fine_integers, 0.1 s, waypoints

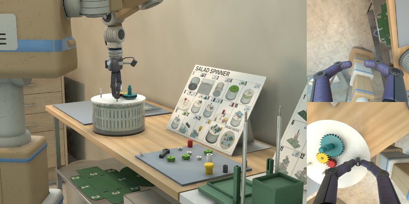R 402 -276 168, 0 -1 -100, -99 10 0, 9, tips 0 -13 146, 0 13 147. L 481 176 252, -2 1 -100, 32 -95 -2, 26, tips 0 22 130, 0 -21 130. Base. Camera -1320 -586 500, 97 9 -21, 9 -100 -1
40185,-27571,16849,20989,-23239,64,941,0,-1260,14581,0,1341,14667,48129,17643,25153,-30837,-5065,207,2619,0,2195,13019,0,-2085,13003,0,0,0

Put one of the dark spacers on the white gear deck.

40205,-27577,15650,21005,-23246,95,0,0,-567,14322,0,245,14248,48128,17728,25139,-30853,-4930,195,2696,0,2248,12961,0,-2112,13016,-70,-35,6
